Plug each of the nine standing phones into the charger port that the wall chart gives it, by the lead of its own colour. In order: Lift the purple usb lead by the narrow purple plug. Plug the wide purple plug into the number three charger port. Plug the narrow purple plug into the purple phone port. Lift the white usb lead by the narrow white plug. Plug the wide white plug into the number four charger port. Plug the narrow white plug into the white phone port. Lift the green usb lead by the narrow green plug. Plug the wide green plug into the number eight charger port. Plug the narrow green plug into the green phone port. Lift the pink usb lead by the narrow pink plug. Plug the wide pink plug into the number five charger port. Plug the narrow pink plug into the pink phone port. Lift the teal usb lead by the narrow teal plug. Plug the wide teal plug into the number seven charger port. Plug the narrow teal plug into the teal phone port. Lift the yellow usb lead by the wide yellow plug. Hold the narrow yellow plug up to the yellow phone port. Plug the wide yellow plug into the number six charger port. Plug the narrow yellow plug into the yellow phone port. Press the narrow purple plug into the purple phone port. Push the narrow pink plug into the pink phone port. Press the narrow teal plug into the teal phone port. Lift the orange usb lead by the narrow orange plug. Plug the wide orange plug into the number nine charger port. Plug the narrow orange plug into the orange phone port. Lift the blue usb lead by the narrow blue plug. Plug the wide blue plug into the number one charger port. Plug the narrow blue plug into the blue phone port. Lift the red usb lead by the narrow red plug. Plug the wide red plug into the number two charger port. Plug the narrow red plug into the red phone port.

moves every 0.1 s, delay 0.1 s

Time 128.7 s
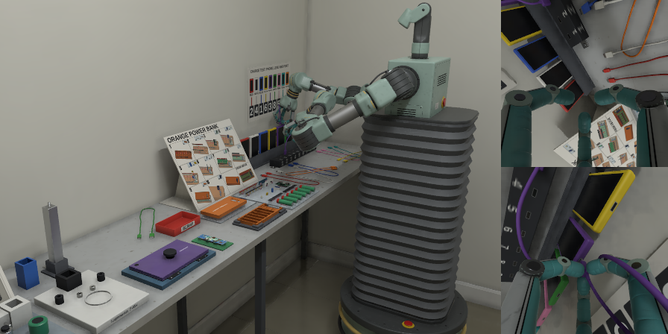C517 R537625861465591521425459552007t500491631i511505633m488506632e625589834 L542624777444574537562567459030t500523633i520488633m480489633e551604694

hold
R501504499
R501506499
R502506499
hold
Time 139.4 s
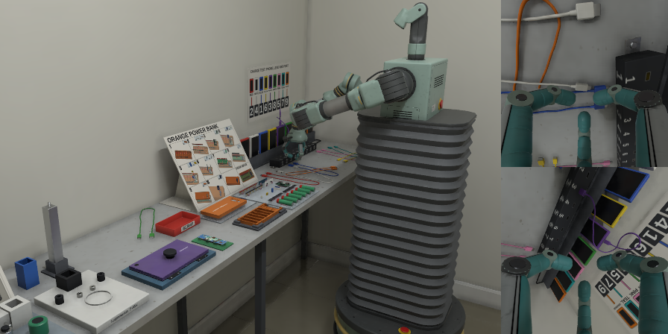C517 R579609836439569540443427538036t500474633i523513633m477513633e663611837 L551656802495599510403493523026t500521633i519489633m482489632e553591726

L495518489490499495500
L495523489491499495500
L498520493495500497500
L500515496498500499500
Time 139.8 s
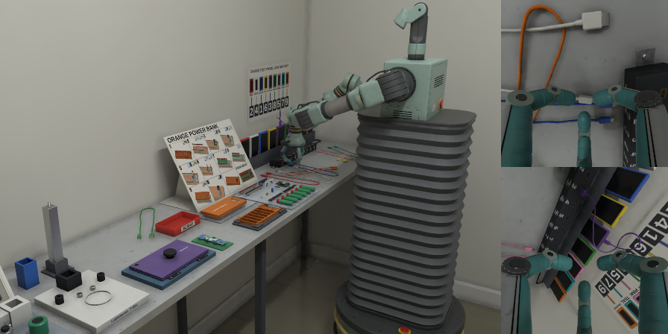C517 R579609836439569540443427538036t500474633i523513633m477513633e663611837 L550663799500600500403500523026t500521633i519489633m482489632e557593730

L500511497
L500506498
hold
hold
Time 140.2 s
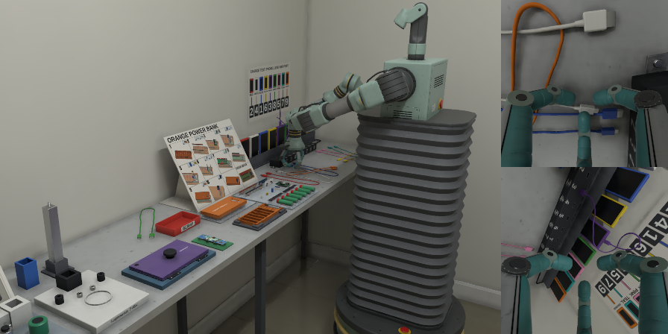C517 R579609836439569540443427538036t500474633i523513633m477513633e663611837 L550666799500600499403500523026t500521633i519489633m482489632e559594731

hold
hold
L499499496
L496499494
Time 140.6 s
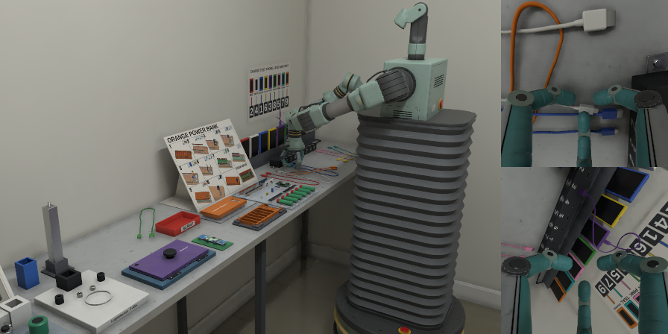C517 R579609836439569540443427538036t500474633i523513633m477513633e663611837 L550666799500600499403500523026t500521633i519489633m482489632e558594730

L493499490
L490498488m499501501
L489498486
L488498486
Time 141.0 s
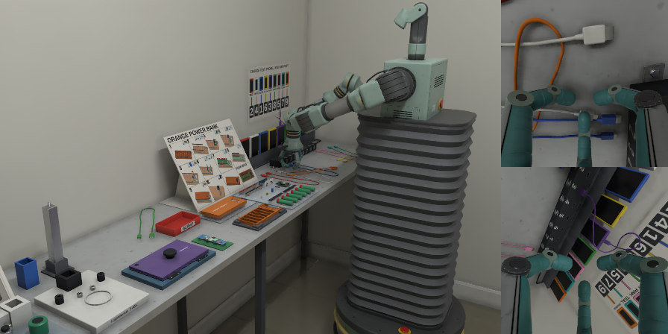C517 R579609836439569540443427538036t500474633i523513633m477513633e663611837 L546666796500600499403500523027t500521633i519489633m481489633e556594727

L489498487
L491495488m501500500
L495485493
L499474498
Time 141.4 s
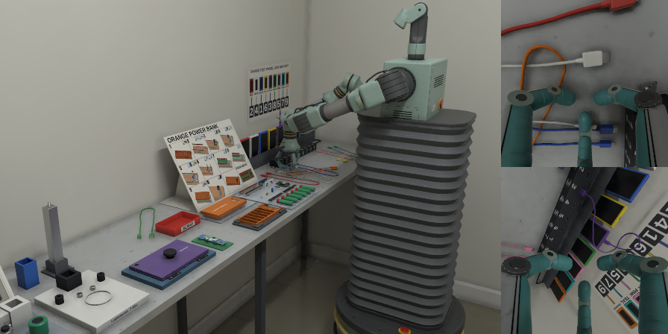C517 R579609836439569540443427538036t500474633i523513633m477513633e663611837 L543665792500600499403500523027t500521633i519489633m481490633e553594723

L502470504m500500499
L505474506
L504483505
hold
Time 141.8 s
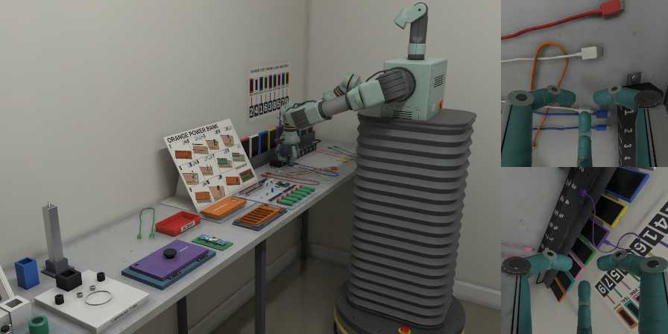C517 R579609836439569540443427538036t500474633i523513633m477513633e664611837 L544657794500600499403500523027t500521633i519489633m481490632e551590725

hold
hold
L507503498500503500500
L514508498500506500500
L525517497500509500500
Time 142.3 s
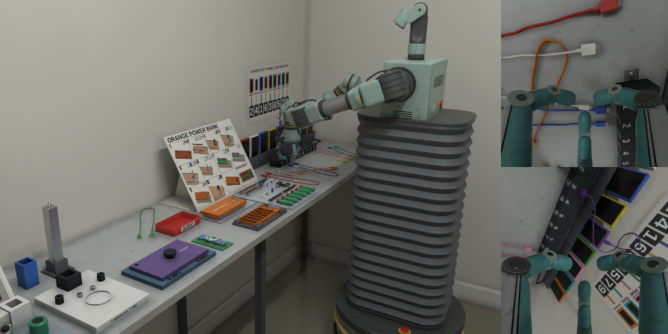C517 R579609836439569540443427538036t500474633i523513633m477513633e663611837 L545657794500600499403500525027t500521633i519489633m481490632e552590725

L529522497500511500500
L524524497500509500500
L514521498
L506516500
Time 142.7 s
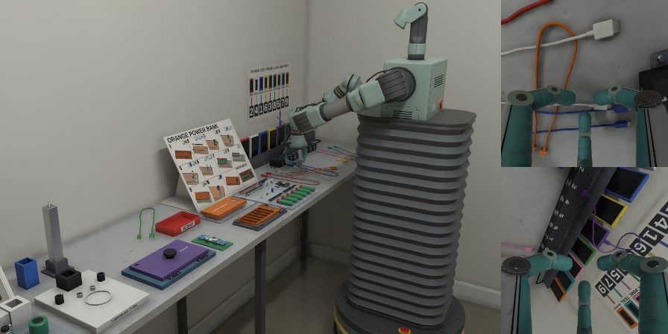C517 R579609836439569540443427538036t500474633i523513633m477513633e663611837 L553665794500600499407500535027t500521633i519489633m481490632e555596724

L503511503501501500500
L501505507
L501501509
L499500511
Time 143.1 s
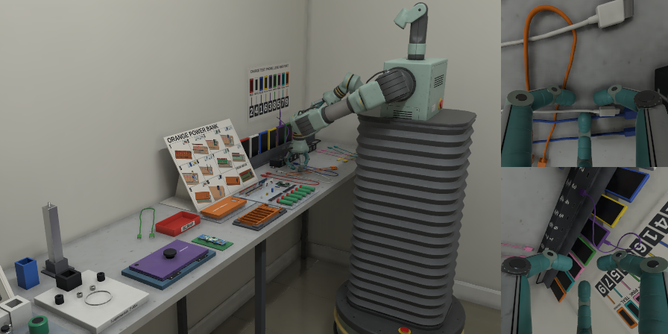C517 R579609836439569540443427538036t500474633i523513633m477513633e663611837 L554668796500600500407500537026t500521632i519489633m482489632e557597727

L498500512m499500501
L495500511
L493499509
L492499506m499500502
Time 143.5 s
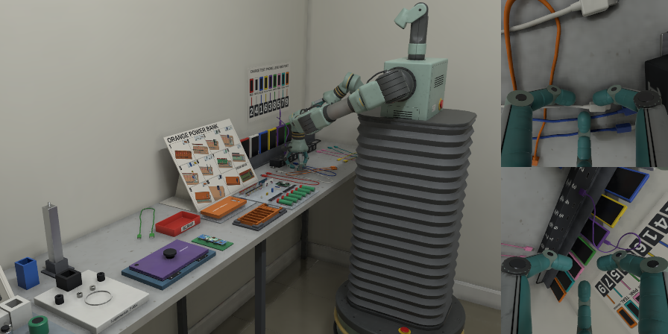C517 R579609836439569540443427538036t500474633i523513633m477513633e663611837 L553669800500600500407500537026t500521632i518489632m483489632e561596731

L493499504t500502501m498501502
hold
L498500500
L499500499m497503501
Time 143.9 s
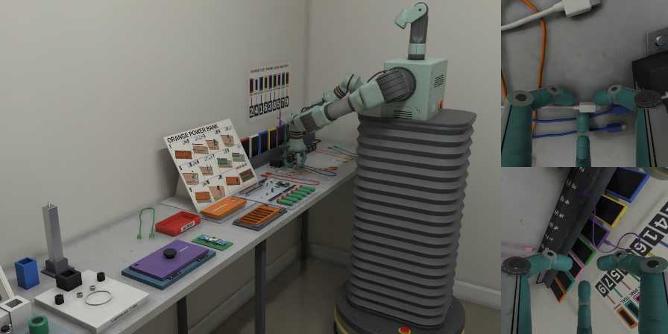C517 R579609836439569540443427538036t500474633i523513633m477513633e663611837 L551668802500600500407500537027t500522633i519489633m483488633e562595733

Lt500496500i497502500m501505501
Lt500495500i496503500m503505500
hold
Lt500496500i496503500m504504500
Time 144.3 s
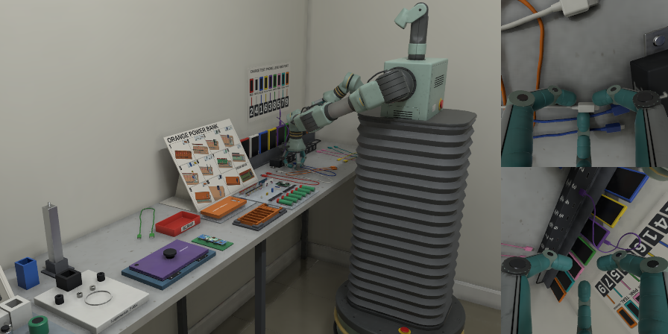C517 R579609836439569540443427538036t500474633i523513633m477513633e663611837 L551668802500600500407500537021t500518633i516491633m485490633e562595734

Lt500496500i496502500m504503500
Lt500501500i496502500m499501500
Lt500500499i499500499m501502499
Lt500496497i494503496m506505496
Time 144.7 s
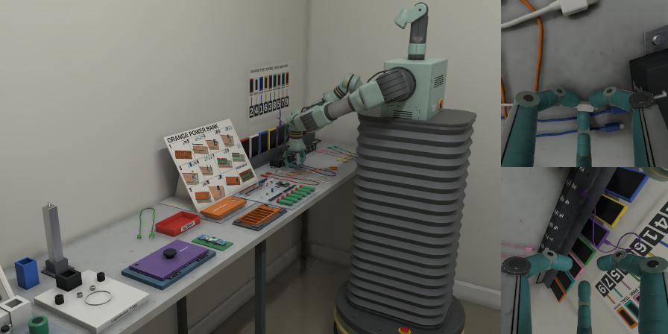C517 R579609836439569540443427538036t500474633i523513633m477513633e663611837 L551668802500600500407500537016t500516633i513493633m486491633e562595734

Lt500491495i490506492m512508492
Lt500490494i487507490m515509490
hold
Li488505492
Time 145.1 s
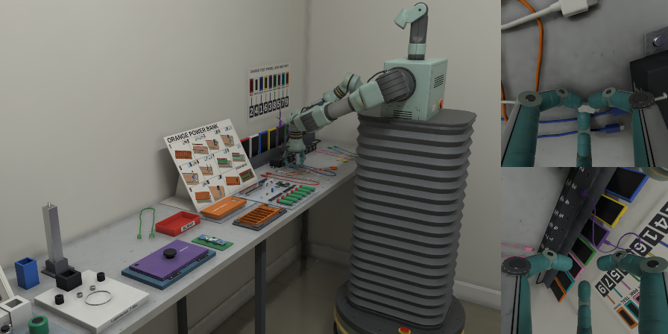C517 R579609836439569540443427538036t500474633i523513633m477513633e663611837 L551669802500600500407500537011t500514631i511496630m488492631e562595733

Lt500492495
Li488504493
hold
hold
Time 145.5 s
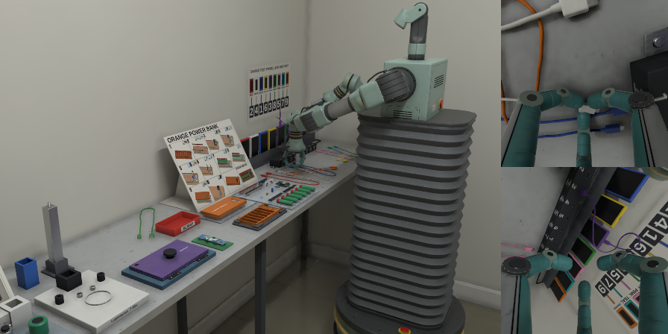C517 R579609836439569540443427538036t500474633i523513633m477513633e663611837 L551669802500600500407500537010t500513631i511497630m488492631e562595733

L501490498501499502500
L501479498503499505500
L503464494506498510500t500493496i490502494m512508493
L506455489508497512500t500494497i492501496m510507495
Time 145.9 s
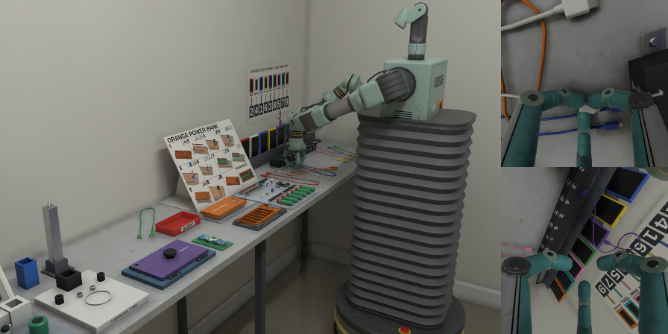C517 R579609836439569540443427538036t500474633i523513633m477513633e663611837 L551665802496600502407496536010t500513631i511497630m488492631e558594730

L509451481510497514500
L511451476510497514500t500493495i490502494m512508492
L512453472510497513500t500492495i488503493m514509491
L513454471509497513500t500491494i487504492m515509490
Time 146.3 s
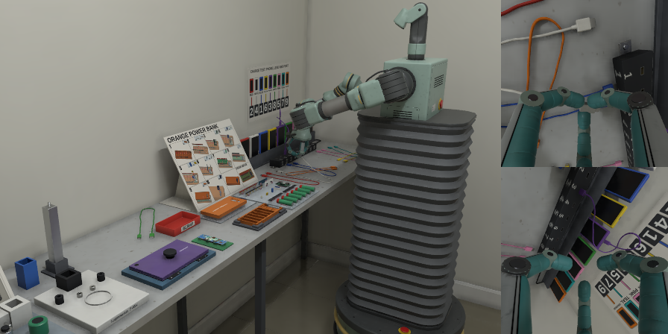C517 R579609836439569540443427538036t500474633i523513633m477513633e663611837 L553648796479597513408476531010t500513632i511497631m487492632e547588719

L513454471509497513500
L512453472509497513500t500490493i487504491
L509452475510497513500
L506450479511497514500
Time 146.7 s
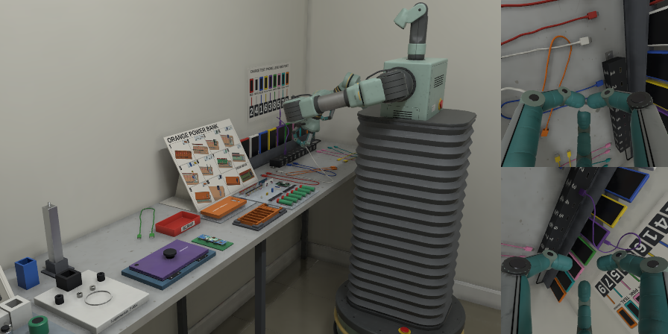C517 R579609836439569540443427538036t500474633i523513633m477513633e664611837 L557632787464590524412458523009t500512632i511498631m488492632e540578713

L504449483511497515500
L503448485511497515500
L502448487511497515500e497456505
L501448489512497514500e499456505
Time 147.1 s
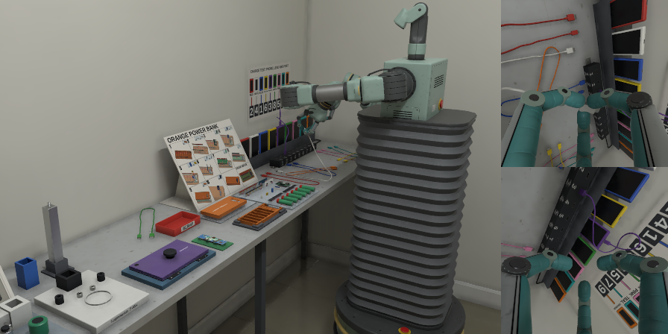C517 R579609836439569540443427538036t500474633i523513633m477513633e663611837 L558614781448578535421441513009t500512632i511498631m488492632e538563713

L501448490512497514500e501455505
L500447492513497514500e505451506
L500447494513497515500e507450507
L500448495513498515500
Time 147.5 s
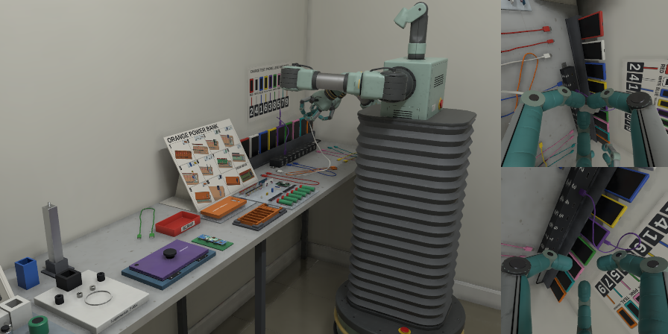C517 R579609836439569540443427538036t500474633i523513633m477513633e664611837 L557596779434562544432427500009t500512632i511498631m488492632e539545715

L499446497513498515500
L498446499513498515500e517442503
L496447500514498515500e520443501
L494447500514498515500t500492494i488503492m514509491e524443498
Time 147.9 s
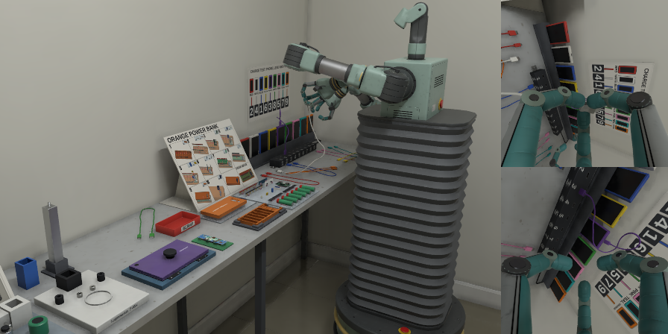C517 R579609836439569540443427538036t500474633i523513633m477513633e664611837 L556577779424541550446417486009t500512632i511498631m488492632e546524717

L490448500515498516500t500493495i489502493m513509492e520455495
L486449500516499517500i490501494m511508493e515466492
L483451501516499517500t500493496e512471490
L482451501515500516500e508477487
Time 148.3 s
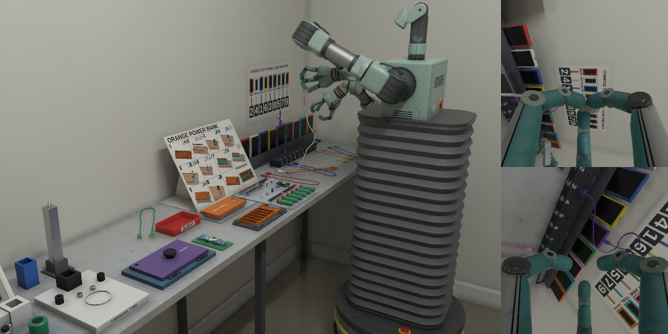C517 R579609836439569540443427538036t500474633i523513633m477513633e663611837 L552558779418516554463412469009t500512632i511498631m488492633e552509715

L485450499512500513500e503482481
L489449497510500510500e497487476
L495447495506500506500e497487471
L499446494
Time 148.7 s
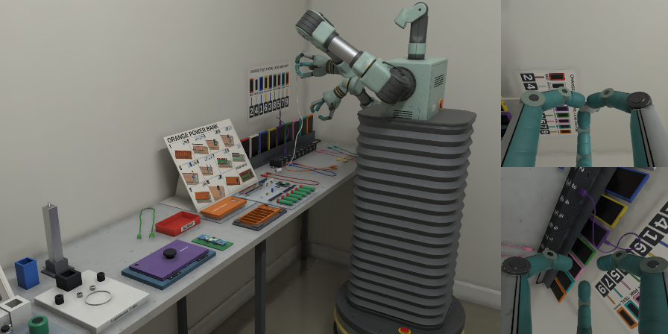C517 R579609836439569540443427538036t500474633i523513633m477513633e664611837 L547541780417496555476413457009t500512633i511498631m487492633e553502707

L501445494
L502447494
L502455495
L502466495
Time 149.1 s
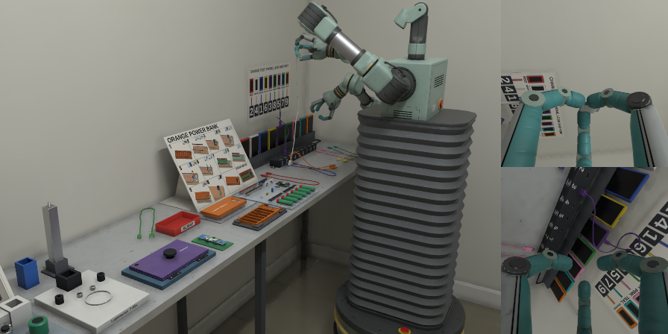C517 R579609836439569540443427538036t500474633i523513633m477513633e663611837 L546522778417494555477413456009t500512633i511498631m487492633e555496696

L502480497
L501490498
hold
hold
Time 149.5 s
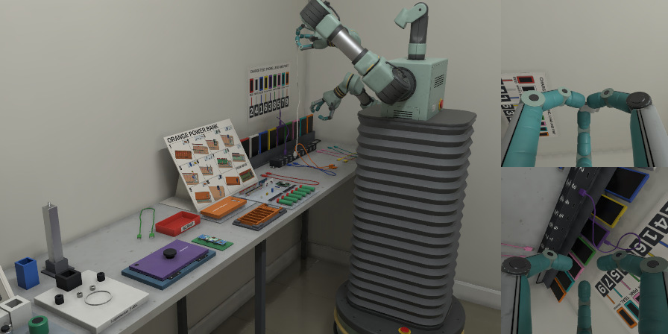C517 R579609836439569540443427538036t500474633i523513633m477513633e663611837 L547515778417494555477413456009t500512633i511498631m487492633e555495694

L501499498
hold
hold
hold
